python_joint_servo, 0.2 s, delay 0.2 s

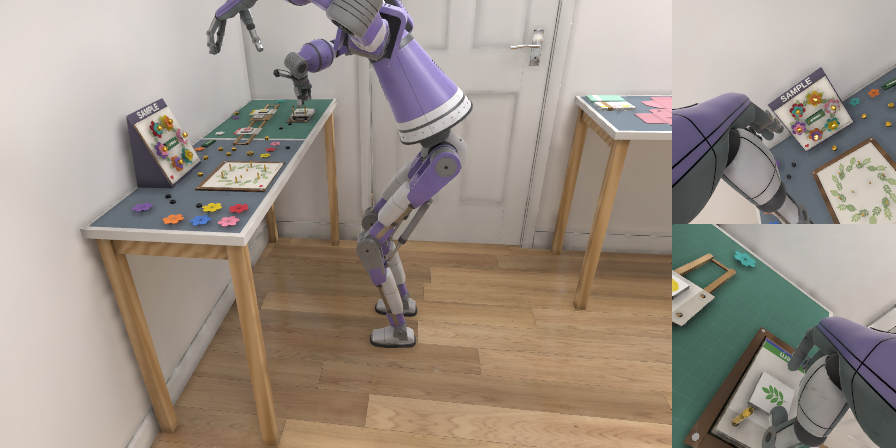R joints 81 64 -74 119 45 -113 141, 411 -351 847, 1 -1 -100, 0 -100 1, 28, tips 17 17 107, 17 77 108, 7 44 66, -10 42 58. L joints 44 106 16 124 100 -78 38, 399 325 1180, 0 0 -100, -100 0 0, 96, tips 15 12 123, 21 -106 124, 4 -106 125, -13 -107 122. Torso joints 414. Base. Camera -70 1551 1346, 17 -86 -48, -99 -16 -5
right.servo_j([1.416, 1.111, -1.285, 2.078, 0.781, -1.973, 2.462])
right.gripper.move(0.028)
right.move_thumb(0.017, 0.017, 0.107)
right.move_index(0.017, 0.077, 0.108)
right.move_middle(0.007, 0.044, 0.066)
right.move_ring(-0.010, 0.042, 0.058)
left.servo_j([0.776, 1.850, 0.282, 2.159, 1.748, -1.361, 0.656])
left.gripper.move(0.096)
left.move_thumb(0.015, 0.012, 0.123)
left.move_index(0.021, -0.106, 0.124)
left.move_middle(0.004, -0.106, 0.125)
left.move_ring(-0.013, -0.107, 0.122)
torso.move(0.414)
base.move(0.000, 0.000, 0.000)

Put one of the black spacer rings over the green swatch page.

right.servo_j([1.464, 1.189, -1.263, 2.295, 0.761, -1.997, 2.302])
right.move_thumb(0.016, 0.017, 0.106)
right.move_index(0.016, 0.077, 0.108)
right.move_middle(0.007, 0.044, 0.073)
right.move_ring(-0.010, 0.040, 0.065)
